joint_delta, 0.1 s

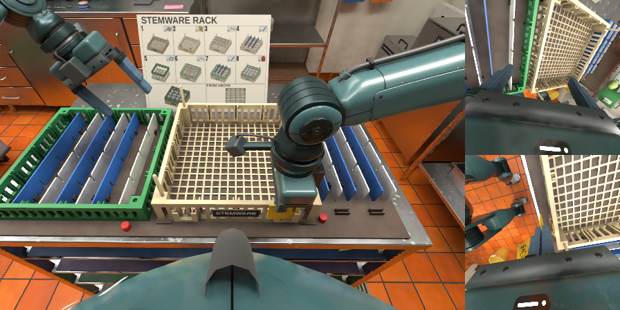R joints 108 31 -110 127 96 -73 3, 320 -89 134, 0 -1 -100, 100 -1 0, 2. L joints 106 51 -106 82 128 -75 24, 525 229 219, 0 -50 -87, 0 -87 50, 110. Torso joints 467. Base. Head 0 48. Camera 108 0 503, 67 0 -74, 0 -100 0

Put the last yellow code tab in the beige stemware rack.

R489384521431518512546498 L499500500500500501499500 T501 B500500500 E500500
